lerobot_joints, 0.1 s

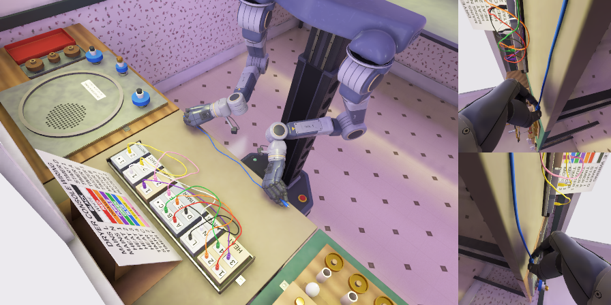R joints -19 -22 -9 109 -67 -75 21, 342 -279 23, 1 -82 -57, 100 -2 4, 1, tips 14 35 124, 16 57 126, 7 45 63, -10 42 56, -22 42 51. L joints -6 -18 -26 106 -72 -78 20, 348 238 24, 3 82 -57, -100 0 -4, 1, tips 14 -36 124, 16 -58 126, 6 -46 63, -10 -43 56, -22 -42 51. Torso joints 574. Base. Camera 883 437 920, -47 -41 -78, -71 70 7
{"right_j1.pos": -19.2, "right_j2.pos": -21.8, "right_j3.pos": -9.0, "right_j4.pos": 109.0, "right_j5.pos": -67.4, "right_j6.pos": -75.5, "right_j7.pos": 20.6, "right_grip.pos": 1, "right_thumb_x.pos": 13.7, "right_thumb_y.pos": 35.4, "right_thumb_z.pos": 124.4, "right_index_x.pos": 16.1, "right_index_y.pos": 56.8, "right_index_z.pos": 126.2, "right_middle_x.pos": 6.6, "right_middle_y.pos": 45.1, "right_middle_z.pos": 62.9, "right_ring_x.pos": -10.3, "right_ring_y.pos": 42.3, "right_ring_z.pos": 56.2, "right_little_x.pos": -21.8, "right_little_y.pos": 41.9, "right_little_z.pos": 50.9, "left_j1.pos": -6.1, "left_j2.pos": -18.5, "left_j3.pos": -26.1, "left_j4.pos": 105.8, "left_j5.pos": -71.9, "left_j6.pos": -78.2, "left_j7.pos": 20.1, "left_grip.pos": 1, "left_thumb_x.pos": 14.2, "left_thumb_y.pos": -35.8, "left_thumb_z.pos": 124.3, "left_index_x.pos": 15.8, "left_index_y.pos": -57.6, "left_index_z.pos": 126.3, "left_middle_x.pos": 6.4, "left_middle_y.pos": -45.5, "left_middle_z.pos": 63.2, "left_ring_x.pos": -10.0, "left_ring_y.pos": -42.8, "left_ring_z.pos": 56.0, "left_little_x.pos": -21.9, "left_little_y.pos": -41.9, "left_little_z.pos": 51.0, "t1.pos": 574.0, "forward.pos": 0.0, "left.pos": 0.0, "turn_left.pos": 0.0}

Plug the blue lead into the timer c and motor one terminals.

{"right_j1.pos": -19.3, "right_j2.pos": -21.8, "right_j3.pos": -9.3, "right_j4.pos": 109.7, "right_j5.pos": -67.3, "right_j6.pos": -76.1, "right_j7.pos": 20.0, "right_grip.pos": 0, "right_thumb_x.pos": 15.0, "right_thumb_y.pos": 43.0, "right_thumb_z.pos": 122.2, "right_index_x.pos": 17.7, "right_index_y.pos": 48.5, "right_index_z.pos": 123.6, "right_middle_x.pos": 6.6, "right_middle_y.pos": 44.5, "right_middle_z.pos": 65.0, "right_ring_x.pos": -10.2, "right_ring_y.pos": 41.9, "right_ring_z.pos": 58.1, "right_little_x.pos": -21.6, "right_little_y.pos": 41.3, "right_little_z.pos": 52.0, "left_j1.pos": -6.2, "left_j2.pos": -18.4, "left_j3.pos": -26.4, "left_j4.pos": 106.3, "left_j5.pos": -71.9, "left_j6.pos": -78.9, "left_j7.pos": 19.6, "left_grip.pos": 0, "left_thumb_x.pos": 15.2, "left_thumb_y.pos": -43.2, "left_thumb_z.pos": 122.1, "left_index_x.pos": 16.9, "left_index_y.pos": -49.8, "left_index_z.pos": 124.3, "left_middle_x.pos": 6.4, "left_middle_y.pos": -44.5, "left_middle_z.pos": 64.8, "left_ring_x.pos": -10.0, "left_ring_y.pos": -42.6, "left_ring_z.pos": 57.5, "left_little_x.pos": -21.4, "left_little_y.pos": -41.2, "left_little_z.pos": 52.4, "t1.pos": 574.1, "forward.pos": 0.1, "left.pos": 0.0, "turn_left.pos": 0.0}
